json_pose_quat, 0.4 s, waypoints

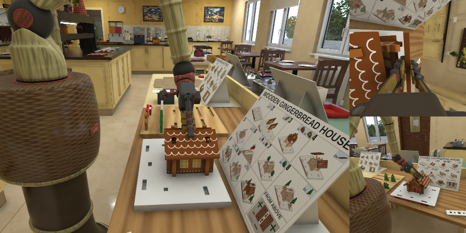R 563 -84 150, 16 -81 -56, 11 -55 83, 11. Base. Camera 594 -718 445, -12 93 -35, 99 13 1
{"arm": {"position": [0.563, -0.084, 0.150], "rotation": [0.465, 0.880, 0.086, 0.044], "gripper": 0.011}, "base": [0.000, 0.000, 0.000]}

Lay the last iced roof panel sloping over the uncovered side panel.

{"arm": {"position": [0.564, -0.078, 0.143], "rotation": [0.466, 0.879, 0.090, 0.046], "gripper": 0.000}}
